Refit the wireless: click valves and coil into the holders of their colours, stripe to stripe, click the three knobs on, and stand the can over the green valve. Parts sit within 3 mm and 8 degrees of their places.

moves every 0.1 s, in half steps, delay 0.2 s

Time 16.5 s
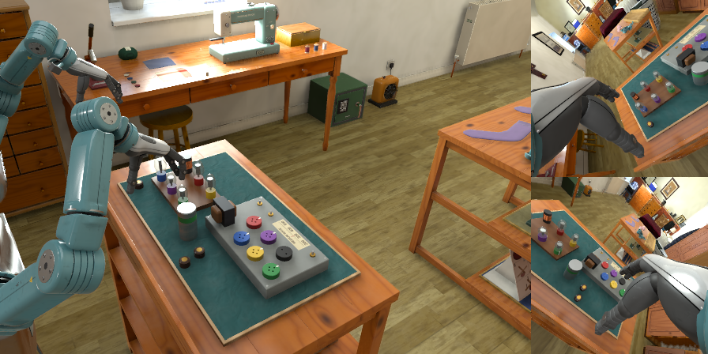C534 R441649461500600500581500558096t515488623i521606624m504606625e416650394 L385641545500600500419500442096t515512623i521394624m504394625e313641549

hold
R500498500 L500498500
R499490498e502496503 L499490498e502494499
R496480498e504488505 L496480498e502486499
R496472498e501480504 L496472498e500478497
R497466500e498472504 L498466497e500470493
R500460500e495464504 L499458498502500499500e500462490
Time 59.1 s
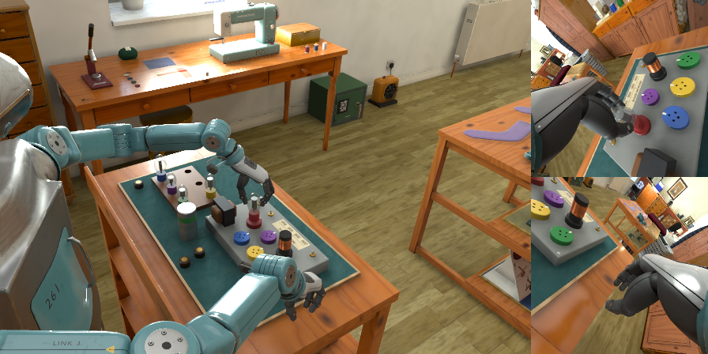C534 R525704418500600500576500565032t515523625i521570626m504570626e467644342 L496696507500600500400500504031t516476624i521430626m504431625e401657518

L500520500
L497524500
L498532501
L500534500
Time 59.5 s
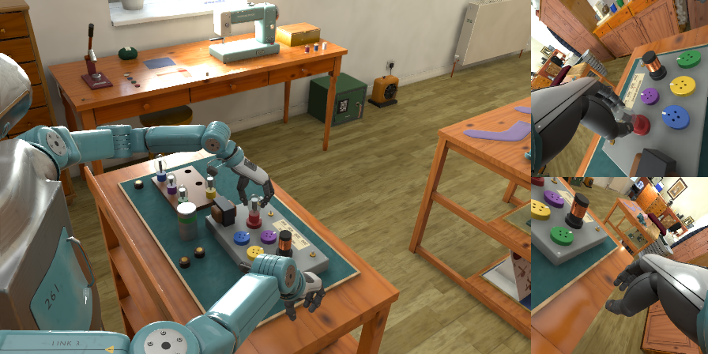C534 R524704418500600500576500565032t515523625i521570626m504570626e467644342 L496697507501600500400501504030t516476624i521430626m504431625e401657518

L499534498t503470490i499522493m501509497
hold
hold
L497524500
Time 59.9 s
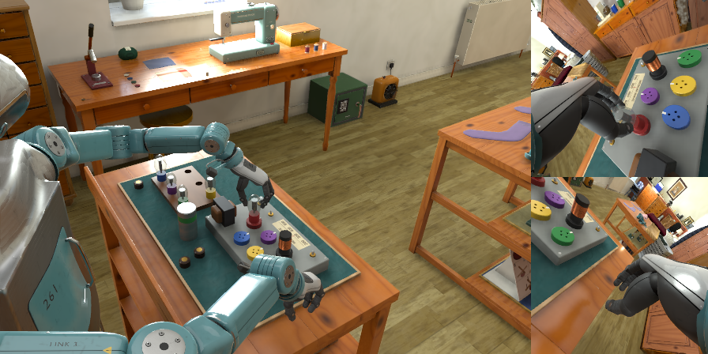C534 R524704418500600500576500565032t515523625i521570626m504570626e467644342 L496698507502600500400502504030t515477624i521430626m504432625e401658518

L497514500
L499504498500500503500
L499496498
L499496498
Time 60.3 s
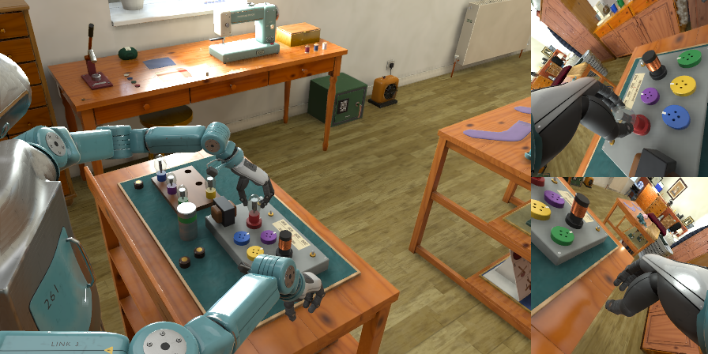C534 R524704418500600500576500565032t515523625i521570626m504570626e467644342 L496697507500600500400500504030t515477624i521431626m504432625e401657518

L499496498
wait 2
L499498498t501484496i500511497m500505498
L499500498t500501500i500501500m500501500
Li500499500m500499500
Lt500502500i500499500m500498500
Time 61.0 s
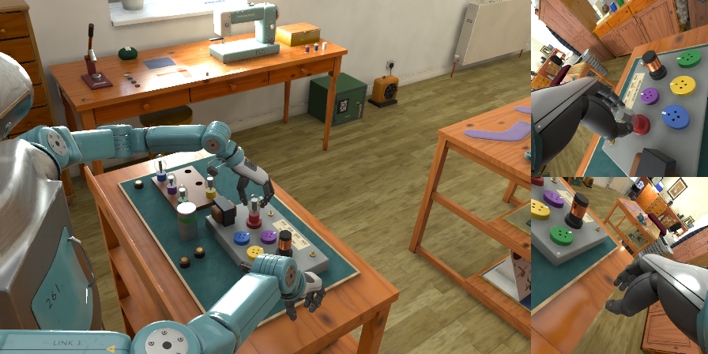C534 R525704418500600500576500565032t515523625i521570626m504570626e467644342 L496697507500600500400500504033t515478624i521429626m504430625e401657518

Lt500501500i500498500m500498500
L500502500t500502500i500498500m500497500
Lt500506500i500493500m500493500
L500500500t500505500i500495499
Lm500496500
Lt500501500e504528485
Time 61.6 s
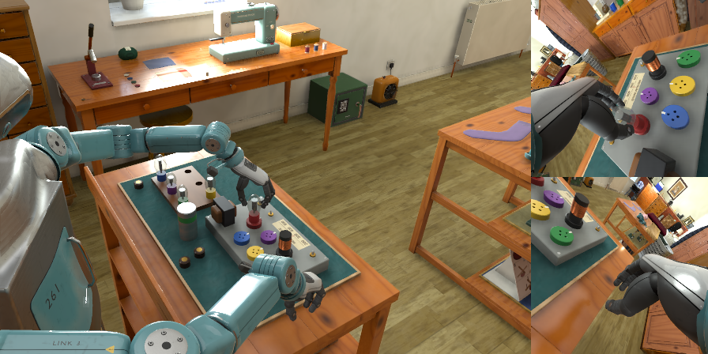C534 R525704418500600500576500565032t515523625i521570626m504570626e467644342 L496697507500600500400500504042t515482624i521424626m504425625e401657518

Li500501500e508556470
Le512564459
Le517562455
Le521558450
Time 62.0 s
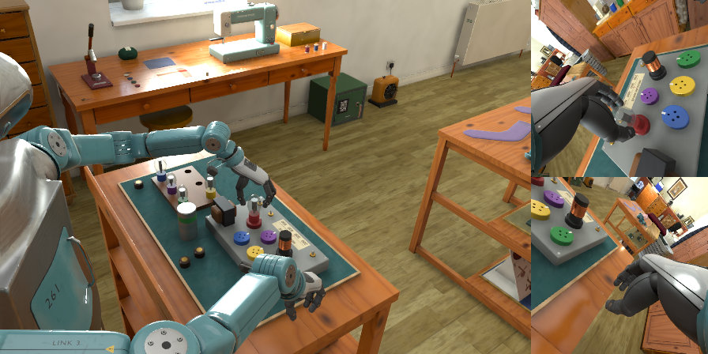C534 R524704418500600500576500565032t515523625i521570626m504570626e467644342 L496697507500600500400500504046t515484624i521422625m504422625e403666513

Le526556444
Le531550441
Le534544438
Le537536436
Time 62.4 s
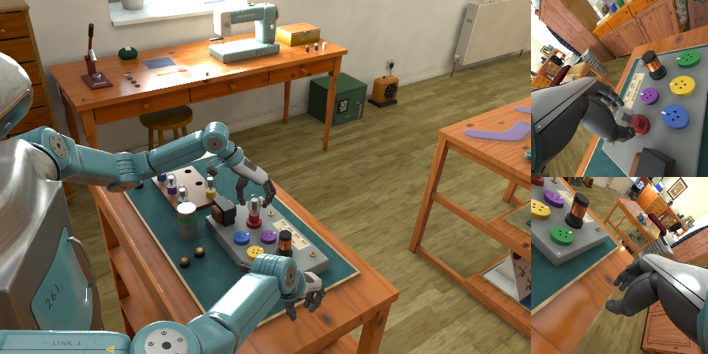C534 R525704418500600500576500565032t515523625i521570626m504570626e467644342 L496697507500600499400500504046t515484624i521423625m504422625e408678501

Le539530435
Le532520449
hold
hold
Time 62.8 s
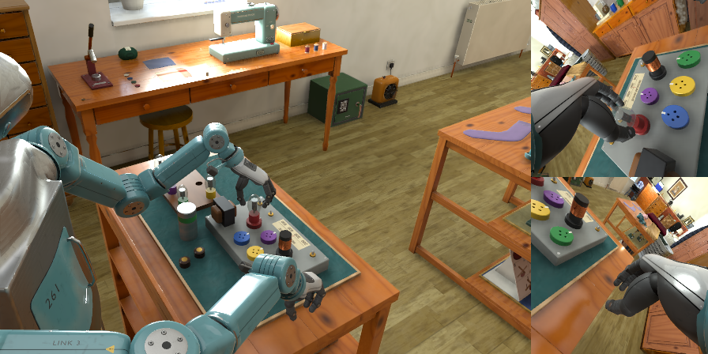C534 R525704418500600500576500565032t515523625i521570626m504570626e467644342 L496697507500600499400500504046t515484624i521423625m504422625e415685488

hold
L498470501500496500500
L494442505500490500500
L472438523500478500500
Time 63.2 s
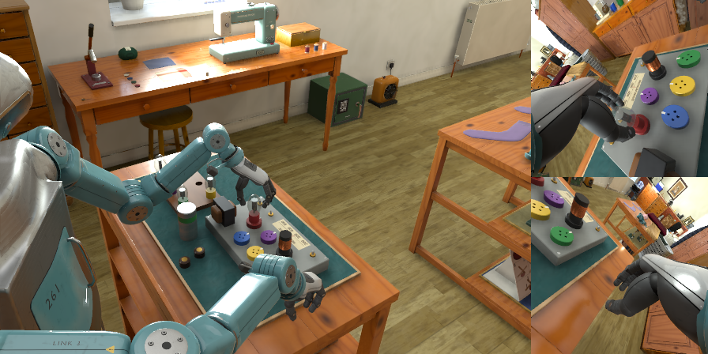C534 R524704418500600500576500565032t515523625i521570626m504570626e467644342 L496697507500600500400500504046t515484624i521423625m504422625e416684488

L447450543500470500500
L428472557500466500500
L421490562500464500500e460514509
L420500563501462502500
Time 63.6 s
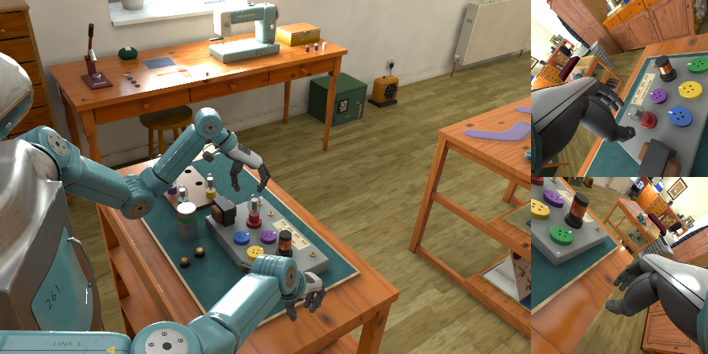C534 R525704418500600500576500565032t515523625i521570626m504570626e467644342 L488685513501600500401500486046t515484624i521423625m504422625e413683492

L421504562500464503500
L420506563498464501500
L420506563500464500500
L420506563501464502500
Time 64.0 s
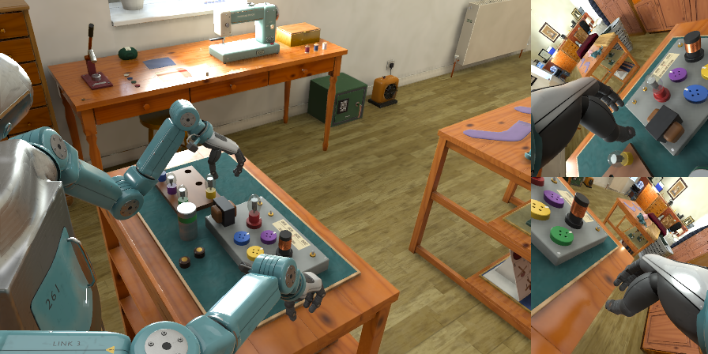C534 R525704418500600500576500565032t515523625i521570626m504570626e467644342 L471685527500600500408500460046t515484624i521423625m504422625e404686493

L421506562501464502500
L421506562501464502500
L421506562501464502500
L420506563501464502500
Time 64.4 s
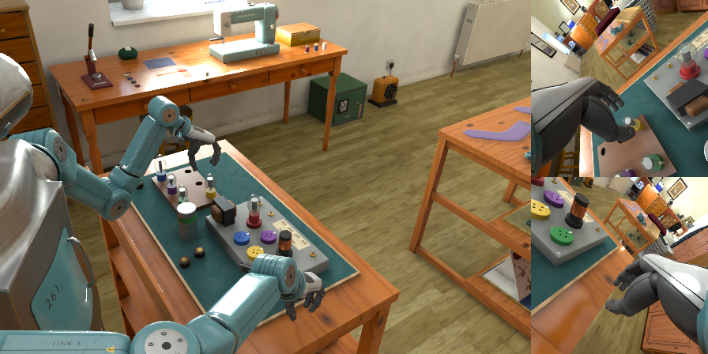C534 R525704418500600500576500565032t515523625i521570626m504570626e467644342 L454686541501600500423500437046t515484624i521423625m504422625e395688494

L420506563500464500500
L423506563500464500500
L423506563501464502500
L421508562501464502500
